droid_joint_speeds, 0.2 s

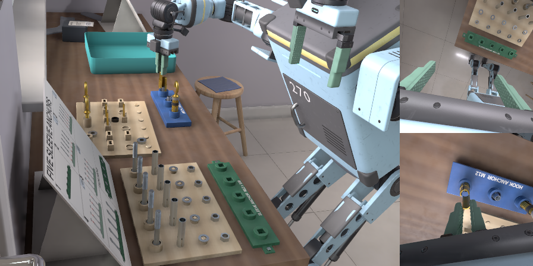R joints 138 96 -105 117 -91 93 -1, 366 -504 121, 0 0 -100, -38 92 0, 14. L joints 24 137 39 108 143 -95 41, 368 278 419, 0 0 -100, 0 -100 0, 110. Torso joints 352. Base. Camera 907 907 689, -40 -79 -47, -91 41 9

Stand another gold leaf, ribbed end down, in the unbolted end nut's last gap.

[-0.02, 0.07, 0.00, 0.06, -0.05, -0.03, -0.01, 1.00, 0.00, 0.00, 0.00, 0.00, 0.00, 0.00, 0.00, 0.00, 0.000, 0.000, 0.000, 0.00]
